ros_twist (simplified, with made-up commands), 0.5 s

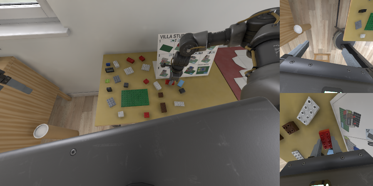R 458 -314 43, 0 0 -100, 94 -34 0, 31. L 383 405 321, 0 0 -100, -33 -94 0, 110. Camera 113 -14 626, 45 -10 -89, -21 -98 0

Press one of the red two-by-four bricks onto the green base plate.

right_twist: {linear: {x: -0.007, y: 0.213, z: 0.049}, angular: {x: -0.01, y: -0.01, z: 0.13}}
right_gripper: {position: 0.016}
left_twist: {linear: {x: 0.000, y: 0.000, z: 0.000}, angular: {x: 0.00, y: 0.00, z: 0.00}}
left_gripper: {position: 0.110}
